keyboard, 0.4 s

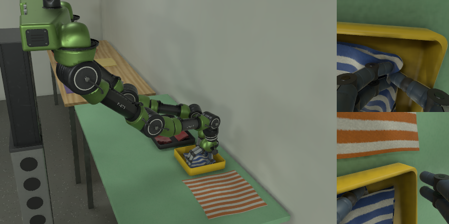R 167 967 1465, -46 87 -19, -80 -50 -33, 76, tips 0 -48 145, 12 45 147, -12 45 147. L 223 987 1611, 1 99 -13, 94 4 35, 0, tips 0 5 143, 12 -9 145, -12 -7 146. Base. Camera 1014, 1 43 90, 100 -3 0

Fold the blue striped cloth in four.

R> a16 s6 x1 thumb 0 1 0
